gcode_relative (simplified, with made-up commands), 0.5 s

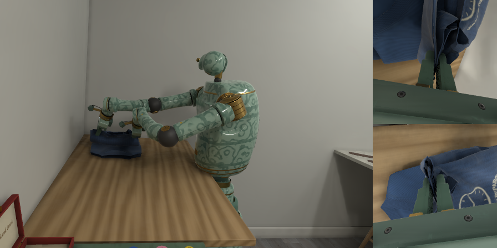R 678 -158 917, 31 -45 -84, -1 -88 47, 8. L 481 -149 917, 7 -72 -69, -1 -69 72, 6. Base. Camera 551 1437 1319, -22 -96 -19, -97 20 11

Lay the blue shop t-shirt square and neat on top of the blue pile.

T1 G91 G1 X0.7 Y14.1 Z-33.8 A-3.6 B0.3 C-0.2 S6.5
T2 G91 G1 X0.5 Y13.2 Z-33.1 A0.3 B0.4 C0.0 S6.8
